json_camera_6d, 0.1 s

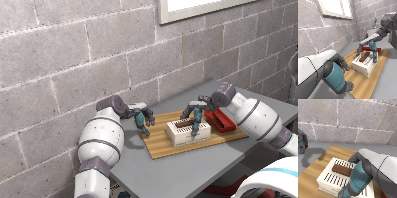R 190 128 1333, -32 89 32, -28 -41 87, 105, tips 21 -1 154, 30 125 155, 5 123 155. L -1 124 1236, 42 76 50, -26 62 -74, 41, tips 22 -27 154, 30 -89 154, 5 -89 154. Camera 1645, -7 -89 -45
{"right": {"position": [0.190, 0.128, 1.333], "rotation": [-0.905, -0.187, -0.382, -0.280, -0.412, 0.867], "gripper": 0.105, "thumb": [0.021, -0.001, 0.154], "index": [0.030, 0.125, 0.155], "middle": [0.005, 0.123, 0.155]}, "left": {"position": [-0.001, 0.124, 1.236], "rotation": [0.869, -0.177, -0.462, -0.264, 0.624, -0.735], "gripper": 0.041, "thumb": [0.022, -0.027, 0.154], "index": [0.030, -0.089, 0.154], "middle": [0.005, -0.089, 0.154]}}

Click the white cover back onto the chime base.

{"right": {"position": [0.190, 0.134, 1.336], "rotation": [-0.905, -0.187, -0.382, -0.280, -0.413, 0.866], "gripper": 0.090, "thumb": [0.023, 0.038, 0.153], "index": [0.029, 0.099, 0.159], "middle": [0.006, 0.109, 0.155]}, "left": {"position": [-0.001, 0.124, 1.236], "rotation": [0.869, -0.177, -0.462, -0.264, 0.624, -0.735], "gripper": 0.041, "thumb": [0.022, -0.027, 0.154], "index": [0.030, -0.089, 0.155], "middle": [0.005, -0.089, 0.154]}}
